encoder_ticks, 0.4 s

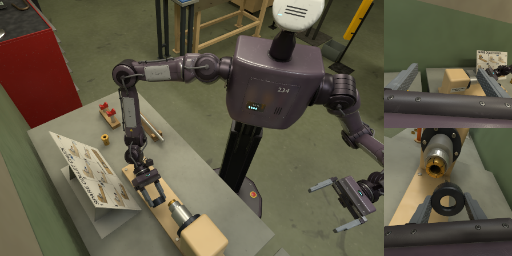R joints 44 81 -114 92 36 31 -141, 400 -336 930, 63 67 -40, 77 -51 38, 58. L joints -15 37 32 128 -64 20 -124, 438 198 1238, 53 -84 -12, -83 -54 10, 110. Torso joints 874. Base. Camera 814 -148 1928, -64 -10 -77, -22 98 5
2553,2969,745,3095,2456,2405,441,58,1875,2465,2416,3502,1317,2280,637,110,874,0,0,2048

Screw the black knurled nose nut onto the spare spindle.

2428,2844,739,2951,2811,2490,550,48,1875,2465,2416,3501,1317,2281,636,110,874,0,0,2048
